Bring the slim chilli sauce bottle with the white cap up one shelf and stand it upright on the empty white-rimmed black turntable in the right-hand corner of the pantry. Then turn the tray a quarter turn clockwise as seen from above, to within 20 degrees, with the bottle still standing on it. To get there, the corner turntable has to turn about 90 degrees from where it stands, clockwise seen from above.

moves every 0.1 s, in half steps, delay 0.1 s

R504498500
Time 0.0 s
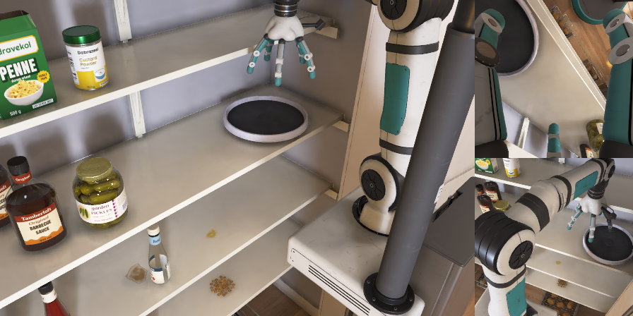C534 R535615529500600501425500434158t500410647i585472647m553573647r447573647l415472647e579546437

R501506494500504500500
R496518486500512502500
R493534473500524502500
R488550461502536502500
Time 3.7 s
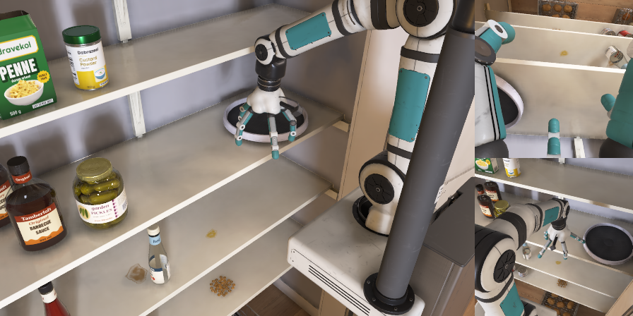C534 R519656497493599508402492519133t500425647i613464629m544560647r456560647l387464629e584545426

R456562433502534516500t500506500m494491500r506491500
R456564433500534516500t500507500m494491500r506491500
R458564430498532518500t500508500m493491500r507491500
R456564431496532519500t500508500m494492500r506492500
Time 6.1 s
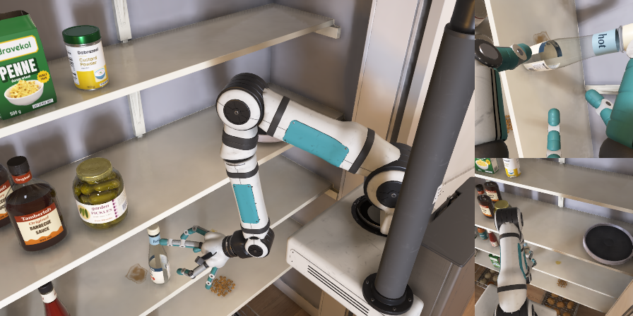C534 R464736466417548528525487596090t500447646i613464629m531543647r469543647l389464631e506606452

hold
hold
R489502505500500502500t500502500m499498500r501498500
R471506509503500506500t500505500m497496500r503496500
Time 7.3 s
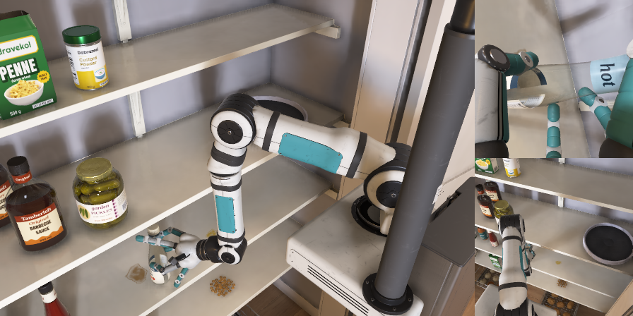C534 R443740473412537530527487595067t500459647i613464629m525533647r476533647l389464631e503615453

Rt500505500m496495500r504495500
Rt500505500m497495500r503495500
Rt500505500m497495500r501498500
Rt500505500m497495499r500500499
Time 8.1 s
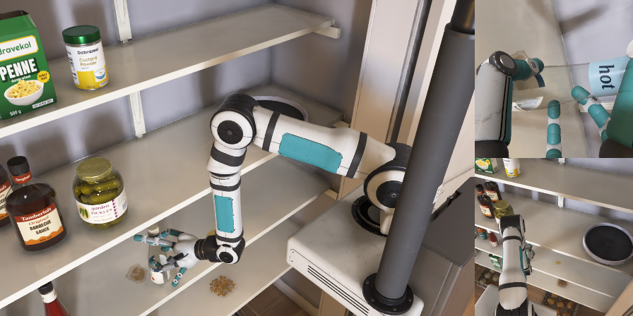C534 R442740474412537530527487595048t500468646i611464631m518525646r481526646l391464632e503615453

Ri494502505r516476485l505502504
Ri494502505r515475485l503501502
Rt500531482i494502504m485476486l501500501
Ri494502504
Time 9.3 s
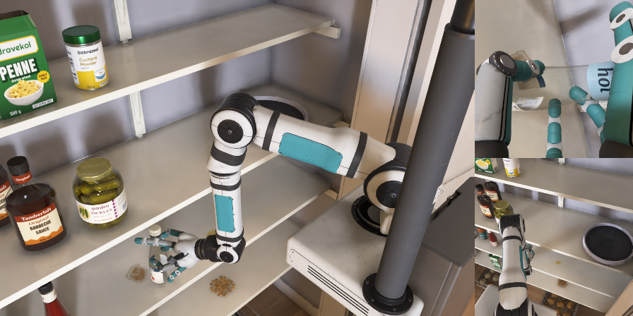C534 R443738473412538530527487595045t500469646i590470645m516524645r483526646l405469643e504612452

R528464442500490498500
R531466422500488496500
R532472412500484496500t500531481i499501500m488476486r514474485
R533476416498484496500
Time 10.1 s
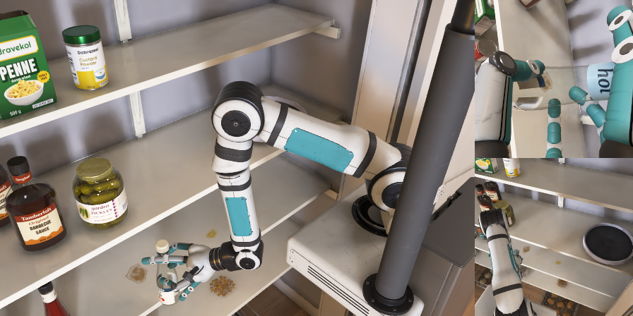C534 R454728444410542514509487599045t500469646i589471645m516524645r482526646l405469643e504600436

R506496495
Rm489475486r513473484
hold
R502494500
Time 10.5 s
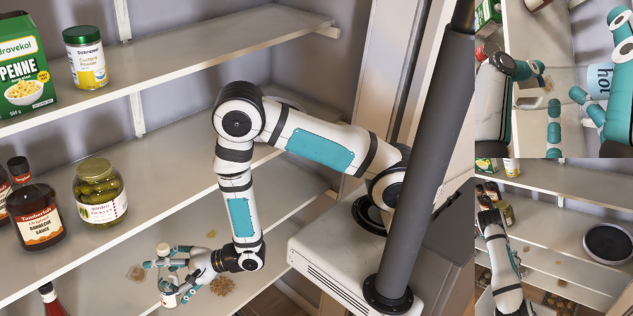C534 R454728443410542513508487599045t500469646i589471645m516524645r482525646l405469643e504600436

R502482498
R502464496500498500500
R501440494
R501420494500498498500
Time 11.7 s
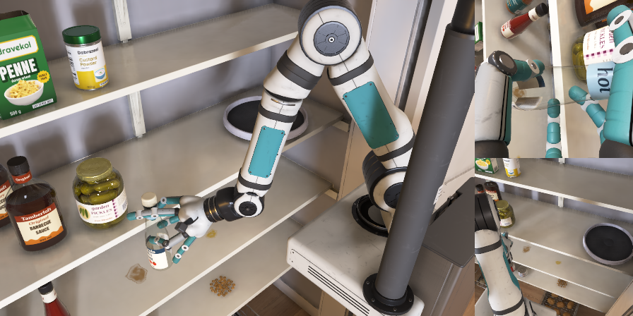C534 R452675438411545509503487599045t500468646i589471645m516523645r482525646l405469643e548553429

R503396506498502500500
R507398525498506500500
R512412551500510500500
R518430570500516502500
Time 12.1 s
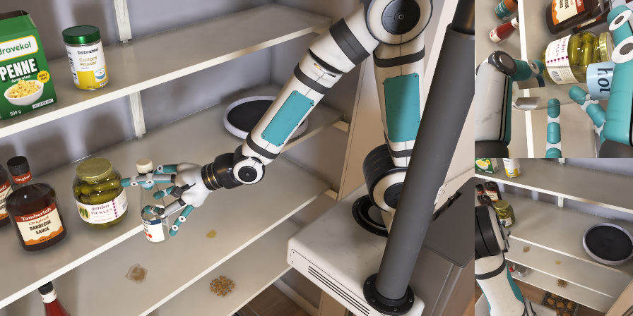C534 R453654443411545512507488599045t500468646i589471645m516523645r482525646l405469643e572546427

R522452586500520502500t500532480m491475487
R523470596500522502500
R528482600500522504500
R531486599500524504500
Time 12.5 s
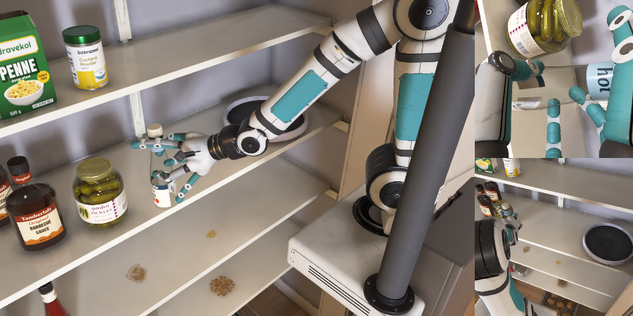C534 R458646464414543526523488597045t500468646i589471645m516523645r482525646l405469643e580545427

R537488598500524502500
R541490598500524502500
R545492595502524502500m492476487r511473485
R547492593502524502500
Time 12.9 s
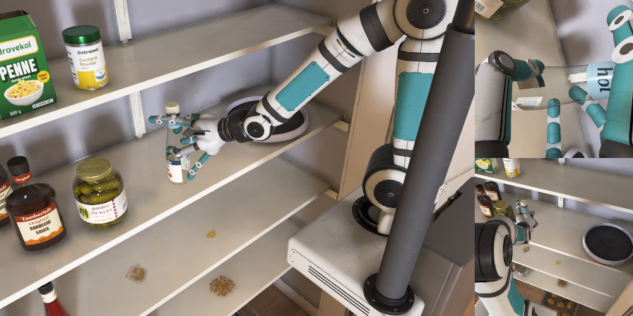C534 R465644483418542539538489592045t500468646i589471645m516523645r482525646l405469643e581545427

R551492593500524502500
R555494590500524502500
R558496588502524500500
R562498585502524500500
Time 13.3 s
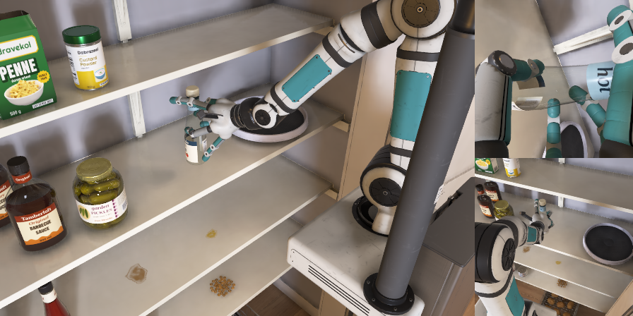C534 R478643506427542554555488583045t500468646i589471645m516523645r482525646l405469643e581545428

R564498585500524500500
R564498585500524500500
R562500585500524500500m493476488
R562500585500524500500
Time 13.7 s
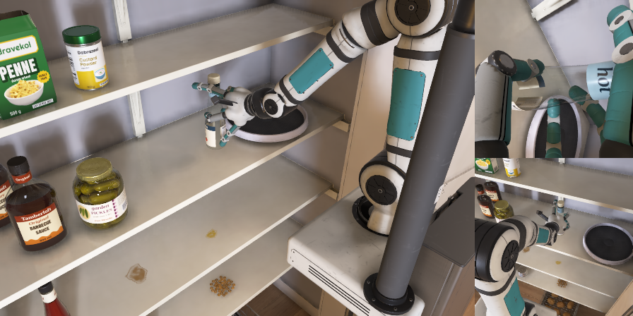C534 R490643523436542565567488574045t500468646i589471645m516523645r482525646l405469643e581546429

R564498585500522500500
R564498585500522500500
R564498585502522502500
R564500585502522500500
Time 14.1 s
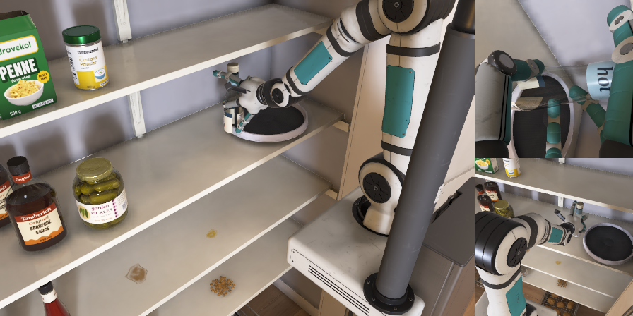C534 R506643544449542575579489560045t500468646i589471645m517523645r482525646l405469643e578546436

R562498585500520500500
R562498583500518500500
R562502582500518500500
R559506578502518500500
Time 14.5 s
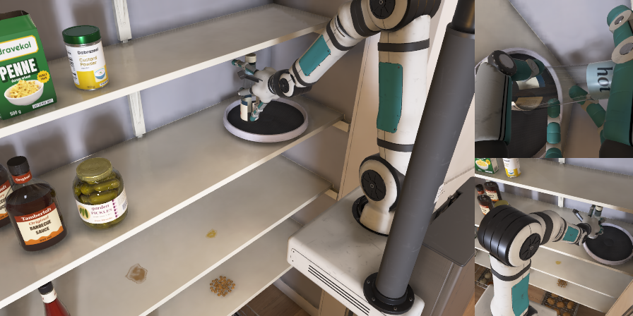C534 R518644561459542581586488550045t500468646i589471645m517523645r482525646l405469643e577547442

R555512572502516500500m493476489r510473486
R549514563500514500500
R537512546500510500500
R525508529500506500500
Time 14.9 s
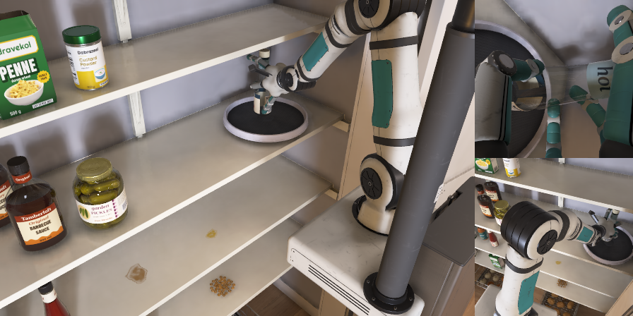C534 R530647578468542585591488540045t500468646i589471645m517523646r482525646l405469643e575551454

R514502513
hold
hold
hold
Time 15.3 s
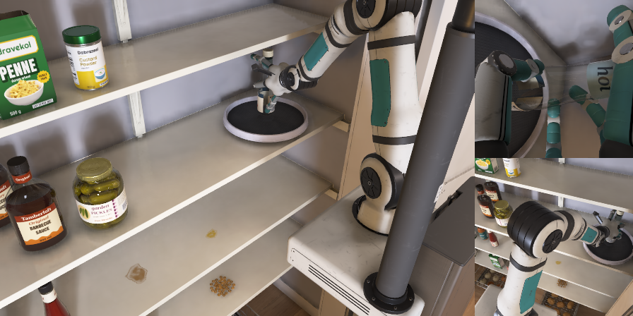C534 R531648580470542585592488538045t500468646i589471645m517523646r482525646l405469643e575551456

R502498498
hold
R502498496
Rm494476488r509473486
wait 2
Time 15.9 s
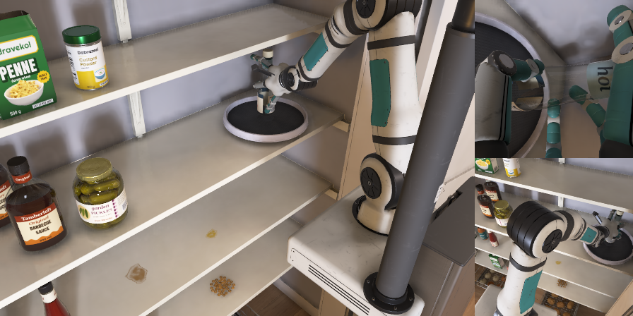C534 R531648579470542585592488538045t500468646i589471645m517523646r482525646l405469643e575551456

R502504498
R502510498
R500514498
R500514498
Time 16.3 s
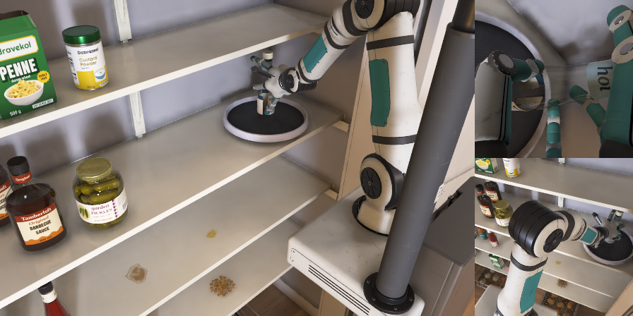C534 R531650579470542585592488538045t500468646i589471645m517523646r482525646l405469643e574552457

R502514496
R502512496
R502506498
hold
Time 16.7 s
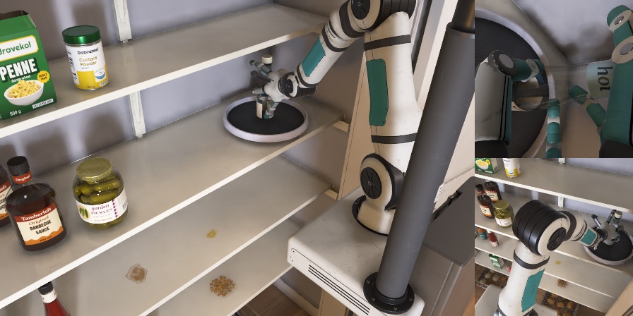C534 R530653579469542586592488538045t500468646i589471645m517523646r482525646l405469643e573553459

hold
R502500498t500518492m496489496r506487495l498499499
Rt500501500m500499500r500499500l499500500
Rt500499500m501500500r499500500
Rr499500500
Rt500500499m500500499
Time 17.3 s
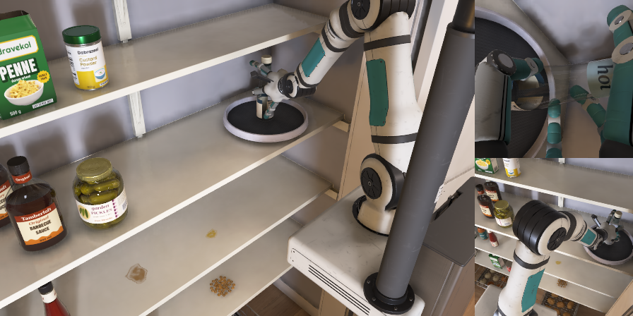C534 R530653579469542586592488538049t500465646i589471645m518524646r482526646l405470643e573553459

Ri502499499m501501500r498501500l498499499
Rt500496500i506498497m504505500r495505500l495498497
Rt500490500i514495492m508511500r492509500l490496493
R502498500t500487501i516495490m508511500r492510500l487496490
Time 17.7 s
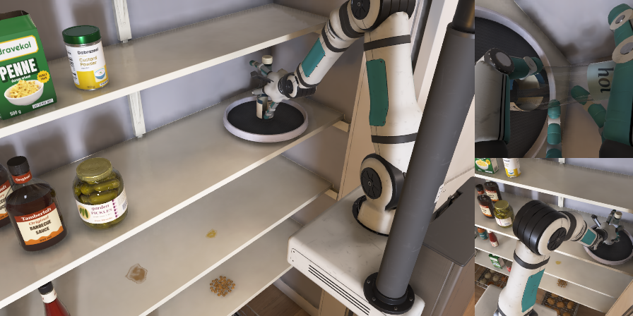C534 R530653579470542585592488538056t500463646i593470643m520527646r479529646l403469642e573553459

Rt500489500i515495490m507510500r493509500l490497492
Rt500495500i509497493r496505500l495498496
Rt500499500i506498495l496498497
R505496491502500502500
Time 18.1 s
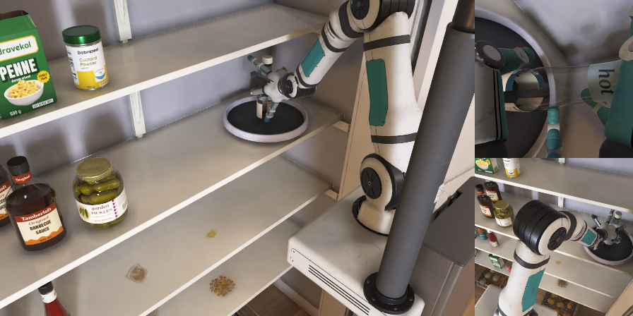C534 R530653579470542585592488538081t500451646i610465632m528538646r471539646l394466635e573553459

R510494479504500502500i504499496l496499497
R516490462510500501500
R520488447516498502500l496499496
R523488439523498503500i502499498l496499496
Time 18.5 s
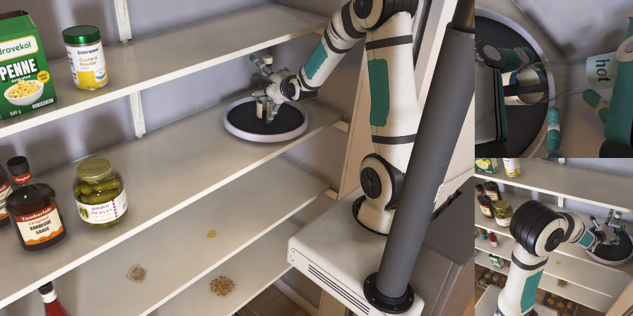C534 R533652573469537588592487538081t500451646i610465632m529539646r471539646l391465632e575551455

R525490437527498503500
R520492445522498501500
R516494462516500502500i504499496
R509496477512500503500
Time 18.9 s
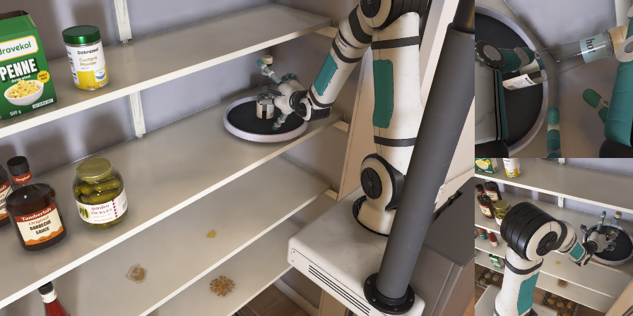C534 R537649561467521592591482537081t500451646i610464632m529539646r471539646l387464629e576550452

R505498489
hold
hold
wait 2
R512494499504502498500
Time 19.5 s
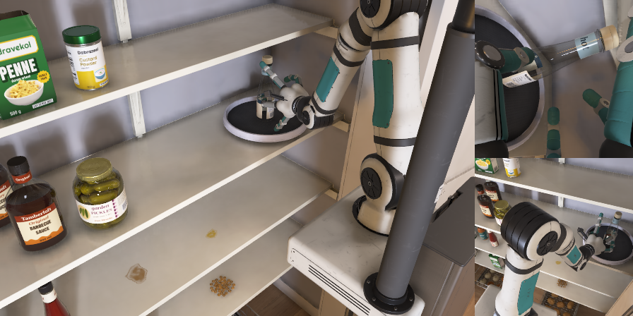C534 R538649559467517593591482536081t500451646i610464632m529539646r471539646l387464629e576550453

R524488497510504497500
R538482496518506496500
R550478498523508493500
R554484516521510494500
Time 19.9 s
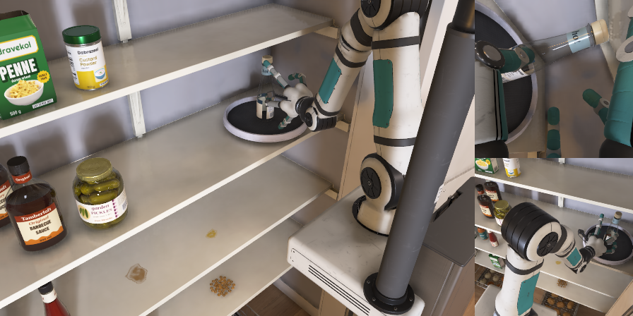C534 R542647559470511595592477532081t500451646i610464632m529539646r471539646l387464629e576550453

R550494535515510494500
R538504548510510497500
R526514551504508500500
R516526534
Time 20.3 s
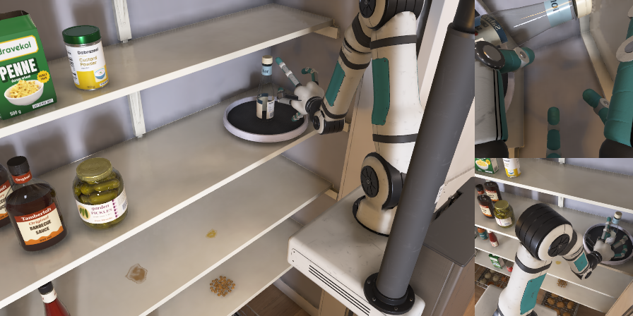C534 R552645565477500597593470522081t500451646i610465632m529539646r471539646l387464629e577553461

R508530515500502500500
R504528504500502500500
R502524498
R502514496
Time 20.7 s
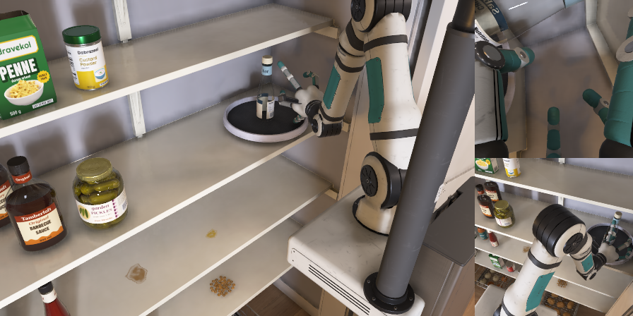C534 R555652571479500598593469520081t500451646i610465632m529539646r471539646l388464630e576559471

Rl497498497
Rl495497495
Rl494496494
R500502496l493496494
R492500487500498500500l493496493
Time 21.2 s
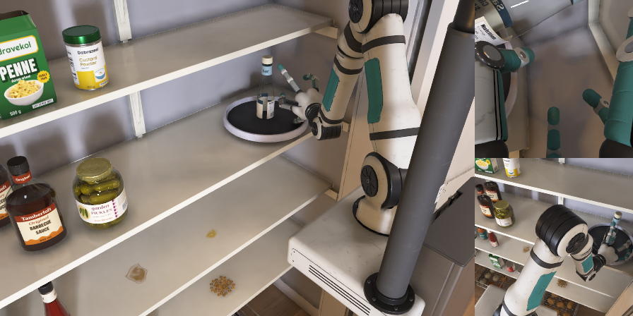C534 R555653571479500598593469520081t500451646i610465632m529539646r471539646l392466633e576559471

R485500472500496500500l493496493
R473500459500492502500l490495490
R463502454498490502500l491495491
R453502455498488500500l491495491
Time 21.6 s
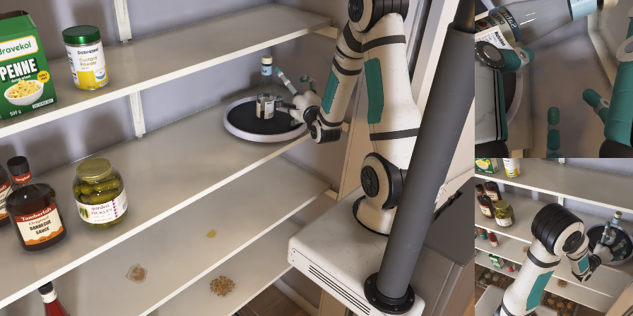C534 R550652564475500597592469523081t500451646i610465632m529539646r471539646l391465633e575558469

R447502460500488500500l493496493
R444502468500486502500l492497492
R443504476500486502500l490497490
R442502485500486500500l490497489
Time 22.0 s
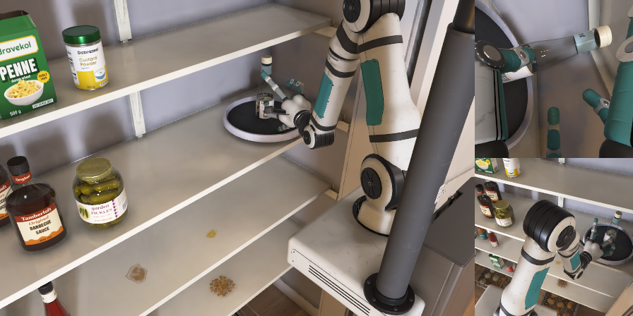C534 R536652556465500594589469533081t500451646i610465632m529539646r471539646l391463632e570557466

R439502491500486500500
R437504499498488500500l490498490
R440504505498488500500l489497489
R451502510500490500500
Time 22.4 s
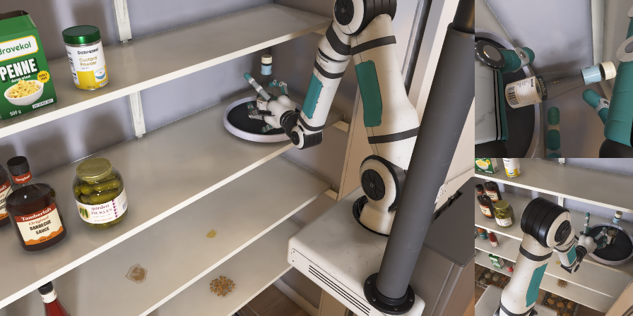C534 R522652556457499590586469541081t500451646i610464632m529539646r471539646l389464631e566558466

R465504510
R482504504498496498500l489497488
hold
Rl489496487
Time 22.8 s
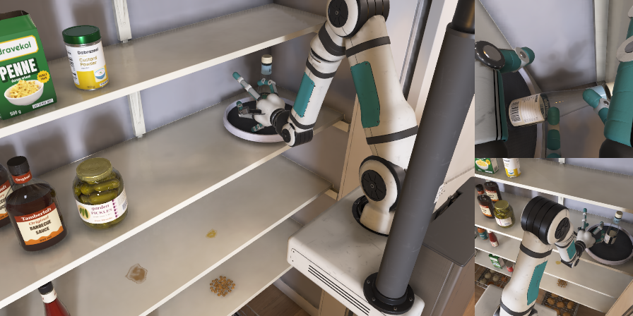C534 R517652558454500589585469543081t500451646i610464632m529539646r471539646l388465630e564558466

hold
Rl491496490
R502504498t500498500m501502500r499502500
R502492498t500494500m503505500r497505500l491495489
R504476498t500491500m505507500r495507500l489495486
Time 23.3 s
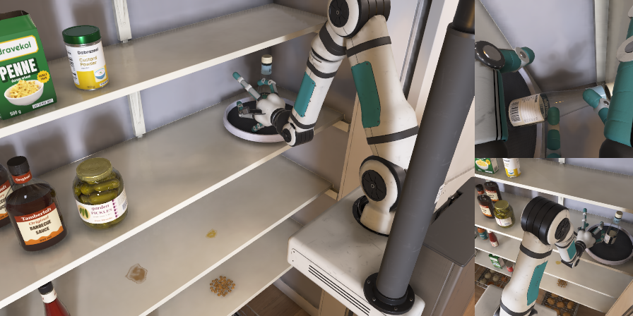C534 R517652558454500589584469543083t500450646i610464632m529540646r471540646l388464630e565558466

R505460493498500500500t500490500m506509500r494509500l491496488
R507450489496500498500t500489500m507509500r493509500l500500499
R510462479485500494500m505507500r495507500l504502505
R512480468477500489500l505502505
